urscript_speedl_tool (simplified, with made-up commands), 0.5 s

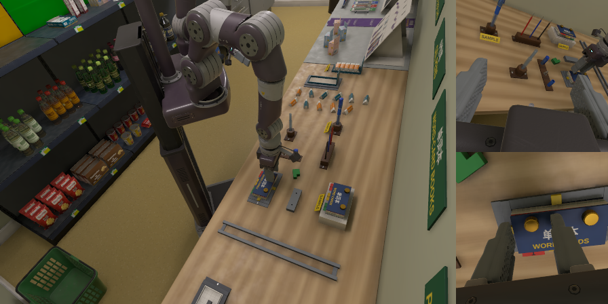R 29 759 616, -1 100 1, -42 0 -91, 41. L 23 555 1073, 59 29 -75, -68 -33 -66, 94. Base. Camera 813, -12 71 70, 98 17 0

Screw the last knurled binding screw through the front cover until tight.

right: speedl(in_tool([-0.003, 0.000, -0.178, 0.00, 0.01, 0.00]), a=5)
right: rq_move(145)
left: speedl(in_tool([0.000, 0.000, 0.000, 0.00, 0.00, 0.00]), a=5)
left: rq_move(0)
set_base([0.000, 0.000, 0.000])
